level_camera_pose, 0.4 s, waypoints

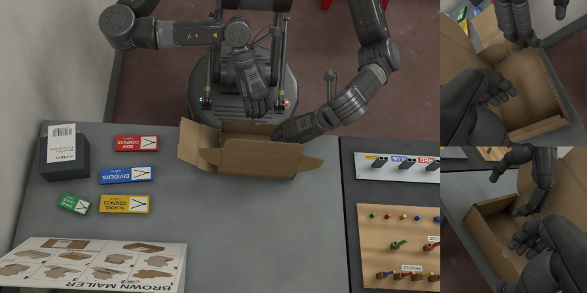R 131 1053 610, 3 100 -7, 42 -8 -90, 43, tips 15 18 124, 21 75 125, 4 76 125, -12 76 122, -28 78 109. L 233 1063 510, 9 99 4, 99 -10 8, 69, tips 15 -5 124, 21 -89 125, 4 -89 125, -12 -88 122, -27 -90 109. Base. Camera 1920, 3 91 41, 100 -3 0
R533763403503600493542492410043t500500500i500500500m500500500r500500500l500500500 L558766377509599504599490508069t500500500i500500500m500500500r500500500l500500500 B500500500

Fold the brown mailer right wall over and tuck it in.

R506758398505600497578494438043 L553766377505600505585493552070t500501500r500498500l500498499
